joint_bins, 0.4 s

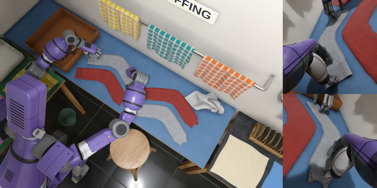R joints 117 27 -55 50 87 -77 -43, 708 -162 804, 0 0 -100, 50 86 0, 44, tips 15 17 124, 21 76 125, 4 77 125, -12 77 122. L joints 110 24 -42 59 74 -82 -36, 697 135 804, 0 0 -100, -52 85 0, 44, tips 15 -17 124, 21 -76 125, 4 -76 125, -12 -77 122. Torso joints 218. Base. Camera 239 -545 2126, 30 19 -93, 57 -82 1

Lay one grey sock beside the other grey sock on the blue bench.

126 128 128 128 128 129 127 116 128 128 128 128 128 128 128 128 128 128 128 128 126 128 128 129 128 129 127 116 128 128 128 128 128 128 128 128 128 128 128 128 128 128 128 128
